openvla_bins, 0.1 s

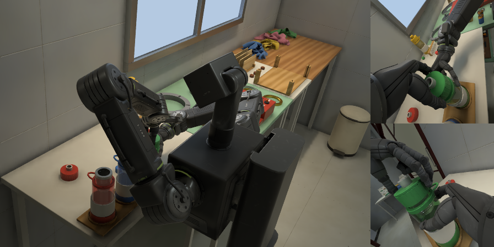R -127 105 1374, -5 76 -65, -99 -12 -6, 61, tips 12 3 105, 20 76 105, 5 76 105, -8 36 47, -18 35 43. L -120 55 1333, -13 85 50, 23 52 -82, 68, tips 12 1 105, 20 -79 106, 5 -79 105, -8 -34 54, -19 -34 49. Base. Camera 1736, 13 -85 -51

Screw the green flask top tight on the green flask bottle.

128 128 128 128 128 128 146 128 128 128 128 128 128 128 128 128 128 128 128 128 128 128 128 128 128 134 94 107 214 128 128 128 128 128 128 128 128 128 128 128 128 128 128 128 128 128 128
